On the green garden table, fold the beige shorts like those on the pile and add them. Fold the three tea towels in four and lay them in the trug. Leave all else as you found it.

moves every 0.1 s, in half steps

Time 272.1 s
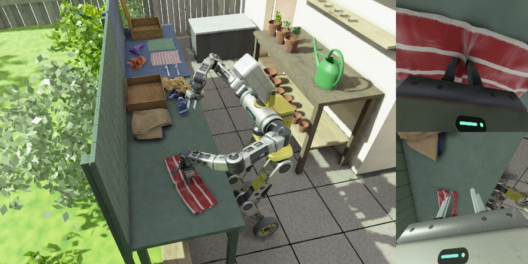C541 R481766603475597493576524560040e517723675 L473828510499600500458500591025e534754476

hold
L502510499499500498494
hold
L502510499502500499497
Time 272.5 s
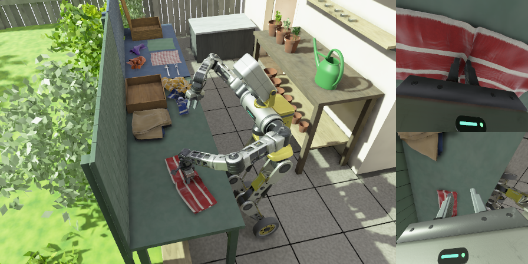C541 R481766603475597493576524560040e517723675 L473828510500600499458501591014e534754477

hold
L502510499500500500494
L502510499499500498494
hold
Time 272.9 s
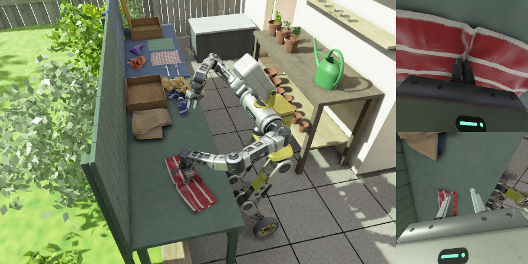C541 R481766603475597493576524560040e517723675 L473828510499600500458500591005e534754477

hold
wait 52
L504500498
L504488498
L501470497
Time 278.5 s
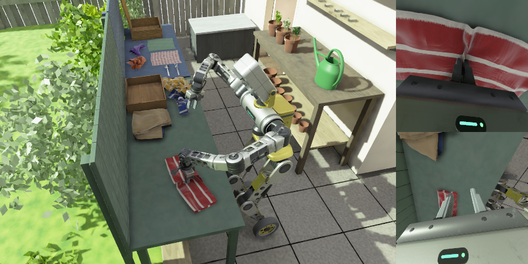C541 R481766603475597493576524560040e517723675 L473827509500600500458501591004e534753476

L500456500
L500452500
L499452498
L501452497
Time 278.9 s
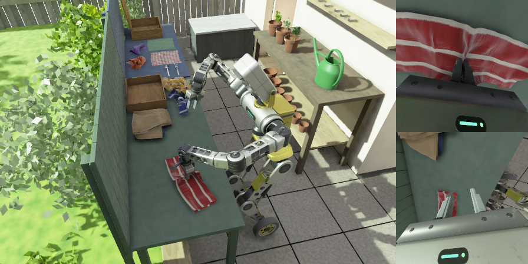C541 R481766603475597493576524560040e517723675 L473817509500600500458500591004e535749475

L500452500
L501454502
L501454502e504474498
L500454500e501472502
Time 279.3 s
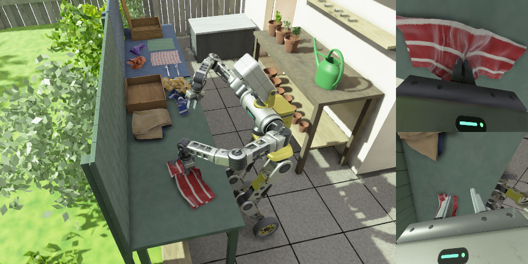C541 R481766603475597493576524560040e517723675 L473807509500600500458500591004e536744474

L502452499e501472502
L500452500
L500452500
L500456500
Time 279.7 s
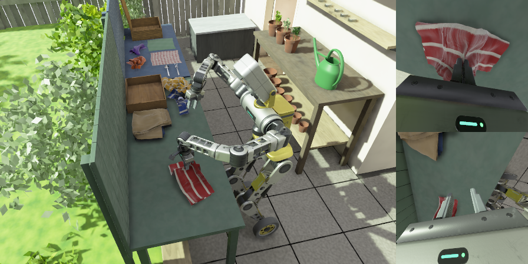C541 R481766603475597493576524560040e517723675 L473796509500600500458500591004e536738474

L500454500
L501452502
L502452499
L502454499
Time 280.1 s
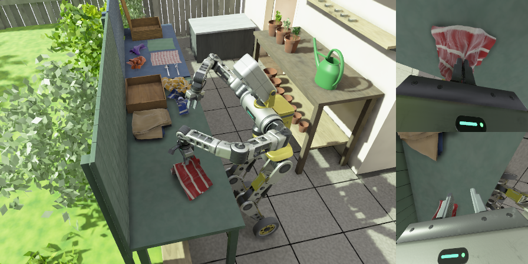C541 R481766603475597493576524560040e517723675 L474786509500600500458500591004e537734475

L500454500
L501454502
L501452502e504474507
L500452500e503472510
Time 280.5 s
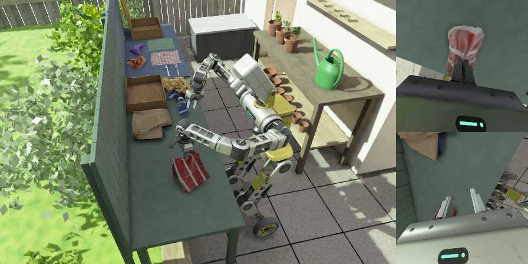C541 R481766603475597493576524560040e517723675 L474776509500600500458500591004e537729476

L500454500e503476510
L500454500e501480511
L501452502e501478511
L503454501e501478511
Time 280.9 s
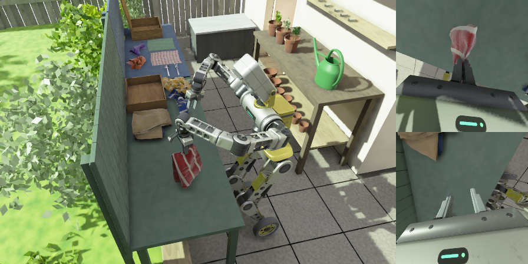C541 R481766603475597493576524560040e517723675 L474766509500600500458500591004e537724479

L502454499
L500464500
L500474500
L500486500
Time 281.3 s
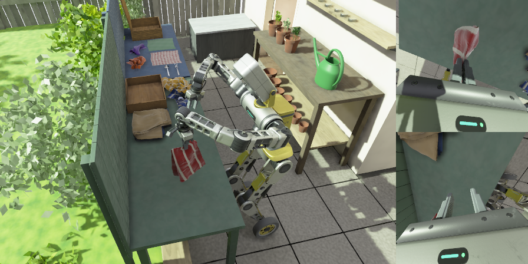C541 R481766603475597493576524560040e517723675 L474758509500600500458500591004e537721481

hold
hold
hold
hold
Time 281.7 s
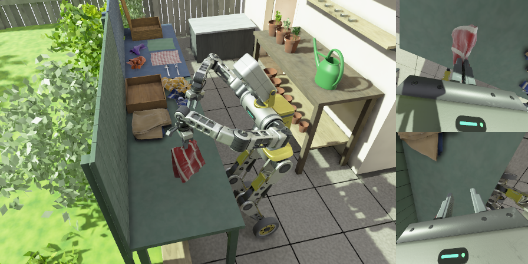C541 R481766603475597493576524560040e517723675 L474757509500600500458500591004e537721481

hold
hold
hold
hold
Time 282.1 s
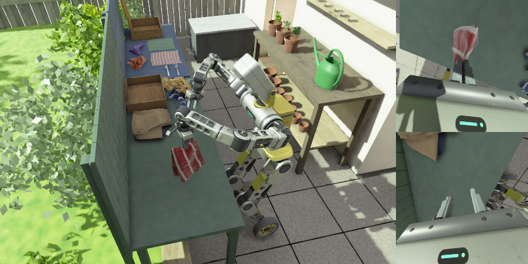C541 R481766603475597493576524560040e517723675 L474757509500600500458500591004e537721481

hold
hold
hold
hold
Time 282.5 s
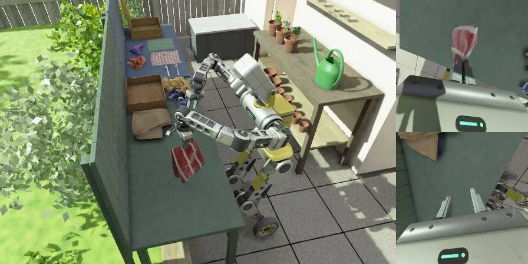C541 R481766603475597493576524560040e517723675 L474757509500600500458500591004e537721481

hold
hold
hold
hold
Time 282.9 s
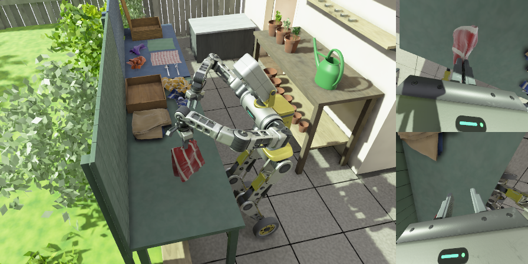C541 R481766603475597493576524560040e517723675 L474757509500600500458500591004e537721481

R500498500 L500496500
R500486500e503484501 L500486500e501486502
R500468500e503468501 L501470502e501468502
R500454500e500458500 L500454500e501458502
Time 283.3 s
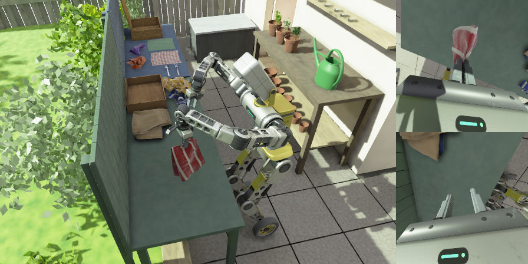C541 R481762603475597493576524560040e518720675 L474754509500600500458500591004e538717481

R500450500e500456500 L500448500e499454503
R500452500e500456500 L500452500e499456503
R500458500e500458500 L500458500e500458500
R500460500e500458500 L500460500e500458500
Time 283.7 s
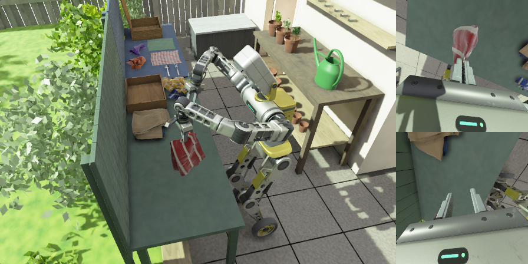C541 R481752603475597493576524560040e518710675 L474743509500600500458500591004e537708482

R500466500e501460502 L500466500e501462497
R500478500e501468502 L500478500e500470496
hold
hold
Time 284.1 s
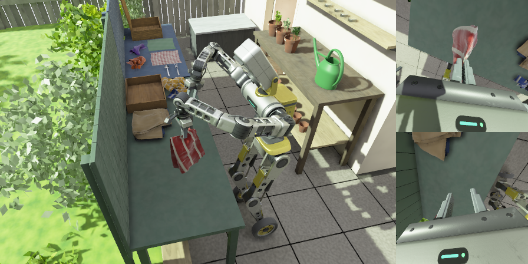C541 R481747603475597493576524560040e518704675 L474738509500600500458500591004e537701481

hold
hold
hold
hold
L501498497 B500500498
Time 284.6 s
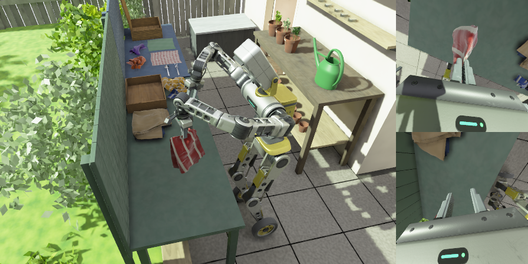C541 R481747603475597493576524560040e518704675 L474738509500600500458500591004e538702481

R501500502 B500500497
R502500504 L503500496500498500500 B500500496
R500500504500502500500 L504500494 B500500494
R501500506 L504500491500498500500 B500500492
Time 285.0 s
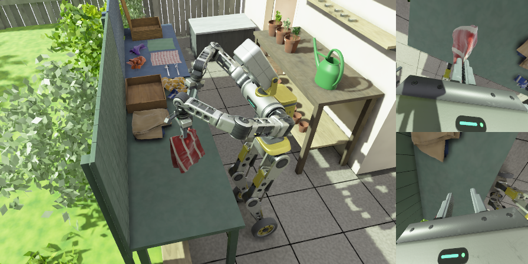C541 R481747605475597494577524559040e519704676 L474738510500600500459500591004e537702481

R502500508 L504500491500498500500 B500500490
R504500507500502500500 L506498490500496500500 B500500488
R503500505 L508498485500496500500 B500500487
R500500504 L511500481500496500500 B500500486
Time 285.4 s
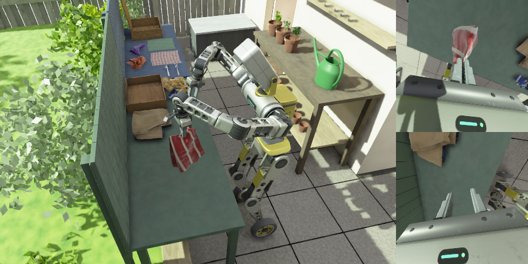C541 R483747611475597495580524555040e524705680 L473738511500600500460500592004e535702481

R500500504500502500500 L511500478500494500500 B500500484
R503500505 L512500476502494499500 B500500482
R503500505 L512498476500494500500 B500500481
R503498505 L515500472500494500500 B500500481
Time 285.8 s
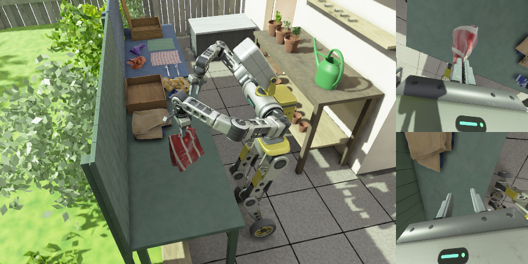C541 R486747617474597496583524550040e530706684 L472738513500600500461500592004e533702479

R502500504500502500500 L516500469500494500500 B500500480
R502500504 L518500468500492500500 B500500478
R502500504 L517500467500492500500 B500500477
R502500504 L518500466500492500500 B500500477
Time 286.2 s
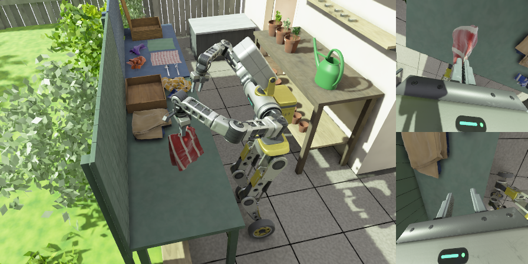C541 R489747625474597498587524544040e538706688 L472738514500600500462500592004e530703477

R501500502 L519500463500490500500e523496470 B500500477
R501500502 L520498460499490498500 B500500476
R501500502500502500500 L519498463499490498500 B500500475
R501500502 L519500463500492500500 B500500475
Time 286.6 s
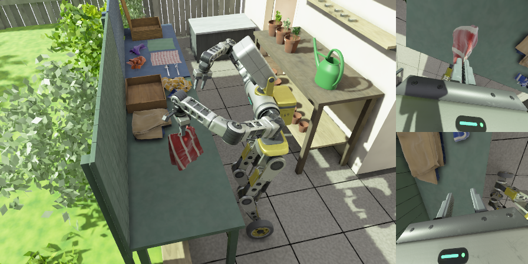C541 R493747633474597500590524537040e547706692 L472738514501600500461500592004e528703475

L520500460500492500500 B500500476
L521500458500490500500 B500500476
L521500458500490500500 B500500476
L520500460500490500500 B500500477
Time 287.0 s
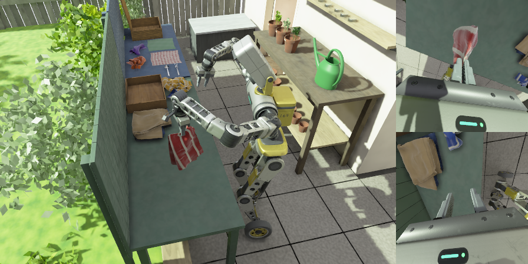C541 R498747640474597502592524530040e556706695 L471738514500600500462500593004e526704472

R499500498 L520500460500490500500 B500500477
L520500460500490500500 B500500478
R499500498500498500500 L519500463500492500500 B500500479
R497500499 L518498466499492498500 B500500480
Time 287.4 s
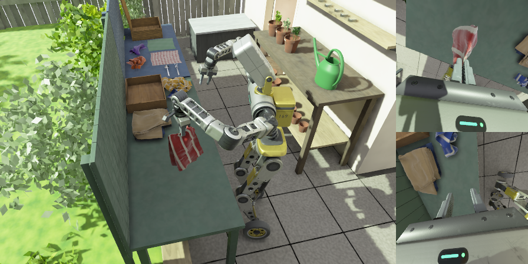C541 R503747646474597503594524524040e564706697 L472738514500600500462500592004e524706470

R496500497 L518498466499492498500e524500476 B500500480
L517500467500492500500 B500500482
R498500496 L517500467500492500500 B500500483
R497500495500498500500 L516500469500492500500 B500500485
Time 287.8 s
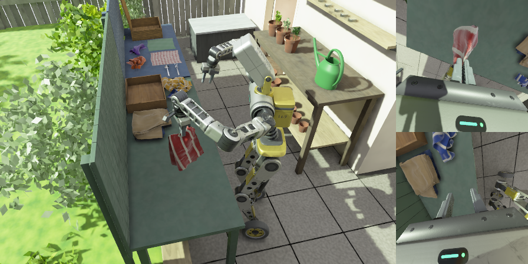C541 R506747650475597505595524519040e570706698 L472738513500600500461500592004e523707468

R495500496 L513500473500494500500 B500500486
R496500497 L513500473500494500500 B500500488
R496500497 L512498476500494500500 B500500489
R495500496500498500500 L511498481500494500500 B500500491
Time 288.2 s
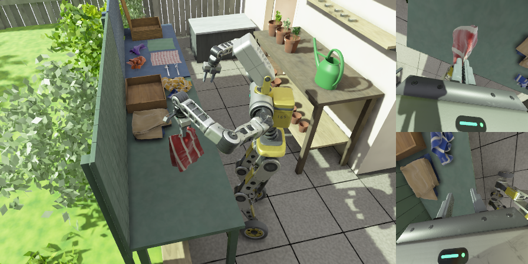C541 R508747652475597505596524517040e574705699 L473738512500600500460500592004e523709467

R495500496 L510500484 B500500492
R495500496 L508502485500496500500 B500500494
R495498496500498500500 L506500486 B500500496
R495498494 L505500488
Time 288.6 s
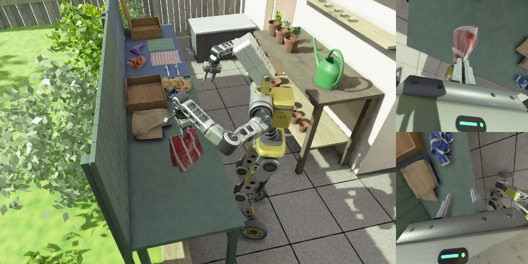C541 R509747653475597506596524516040e575705698 L473738511500600500459500591004e523710466

R495500494500498500500 L505500493500498500500
L504500494
R499500498
R499500498
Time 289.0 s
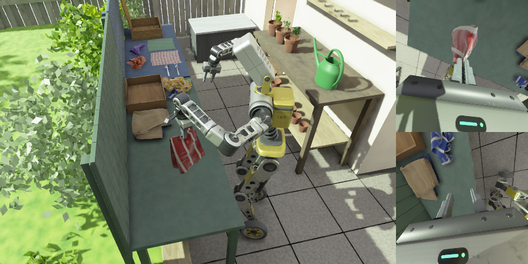C541 R508747652475597505596524517040e574704698 L474738509500600500458500591004e524710465

hold
hold
hold
hold
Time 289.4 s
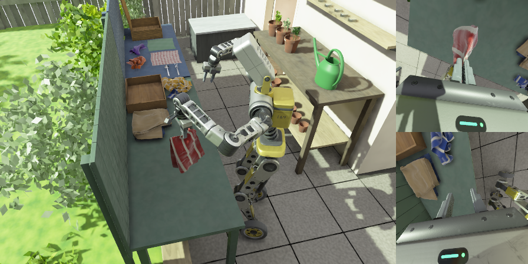C541 R508747652475597505596524517040e574704698 L474738509500600500458500591004e524710465

hold
hold
hold
hold
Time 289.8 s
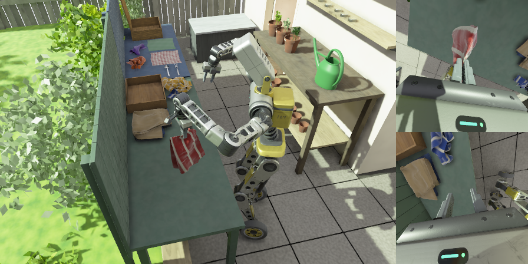C541 R508747652475597505596524517040e574704698 L474738510500600500458500591004e524710465

hold
hold
hold
hold
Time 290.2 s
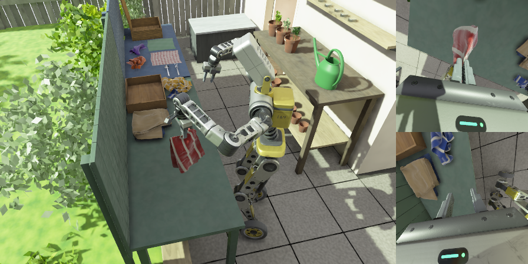C541 R508747652475597505596524517040e574704698 L474738510500600500458500591004e524710465

hold
hold
B501500495
B502500488
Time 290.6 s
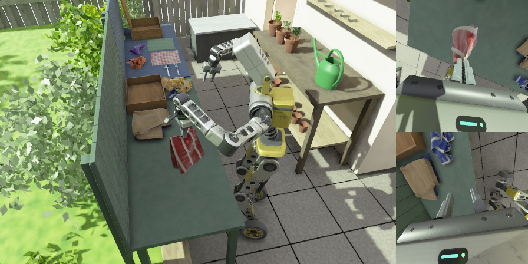C541 R508747652475597506596524517040e575704698 L473738510500600500459500591004e523710465

B503500479
B503500471
R501500502 B504500463
B506500455
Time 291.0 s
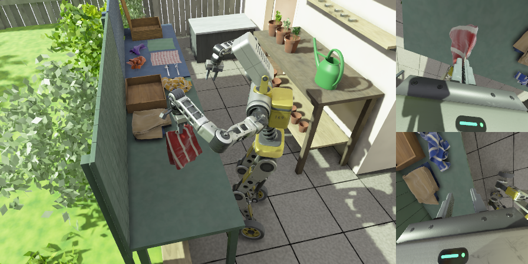C541 R514747659475597508597524509040e584704699 L467738520500600500466500594004e513710472

L499500503 B507500448
B508499442
B508499437
R503500501 B509499431
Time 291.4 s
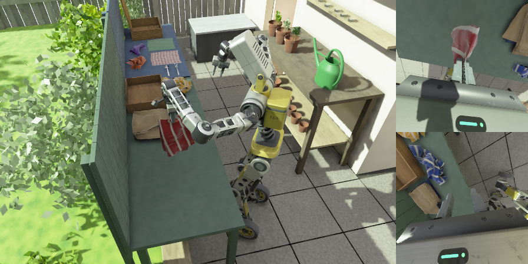C541 R527747673477597512597524492040e602704700 L457738544500600500483500599004e494710488

B509500427
B510500423
B510499420
L501498502 B510499418
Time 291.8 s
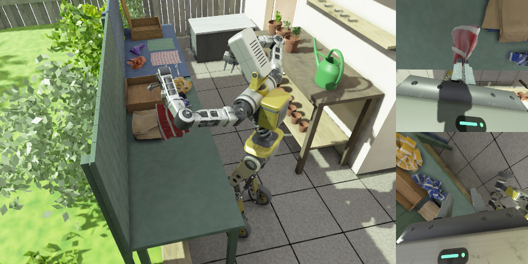C541 R547747686480597517592524470040e627704695 L450738576500600500506500600004e473710514

B510499418
B511499417
R500500500 B511499417
B510499419
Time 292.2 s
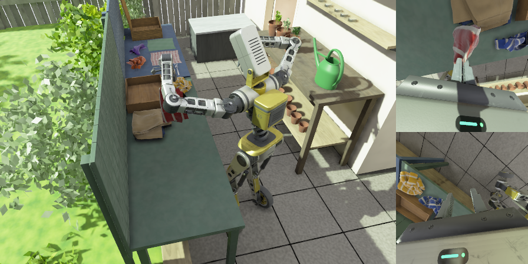C541 R573747695485597521582524448040e652704684 L451738614500600500531500595004e458710547

L500500500 B510499421
B510500424
B509500428
B508499433
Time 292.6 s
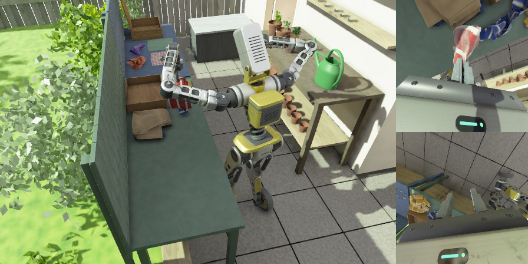C541 R597747698490597524568524431040e672705669 L460738646500600500552500586004e451710580

B508499438
R500500500 B507500444
B506500451
B506500458
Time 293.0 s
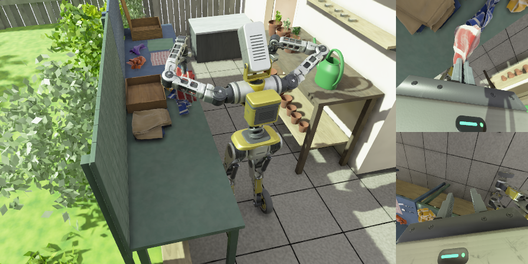C541 R615747696494597525555524420040e684704654 L471738668500600500566500575004e452710604

L499500498 B505500466
B503500473
R497500499 B502500481
L498498496 B501500490
